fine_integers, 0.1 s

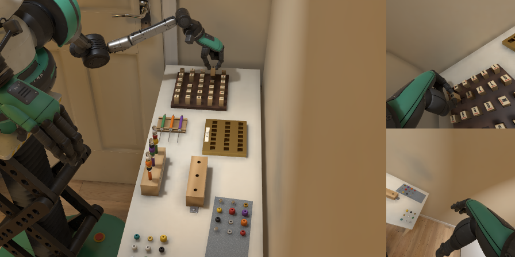R 367 -307 479, -1 0 -100, 100 0 -1, 96, tips 15 -12 123, 21 106 124, 4 106 125, -13 107 122, -28 104 102. L 417 582 82, 1 1 -100, -94 -34 -1, 3, tips 15 -34 123, 16 -60 125, 7 -44 67, -10 -40 59, -21 -40 53. Base. Camera 795 -789 1036, -24 71 -66, 95 31 0
36739,-30750,47857,-22160,-22175,86,9600,1497,-1206,12306,2111,10566,12423,396,10633,12532,-1254,10669,12162,-2815,10436,10223,41730,58183,8178,-25651,17983,-12,277,1507,-3440,12342,1584,-6025,12486,654,-4410,6672,-968,-4006,5875,-2143,-4032,5313,0,0,0

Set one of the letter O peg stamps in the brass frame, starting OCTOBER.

36750,-30772,47847,-22158,-22174,85,9600,1492,-1200,12307,2112,10562,12425,393,10631,12533,-1256,10666,12164,-2816,10434,10224,41735,58186,8347,-27904,14238,9,0,1606,-4607,11950,1736,-4820,12063,654,-4410,6372,-974,-4087,5734,-2143,-4132,5113,0,6,1
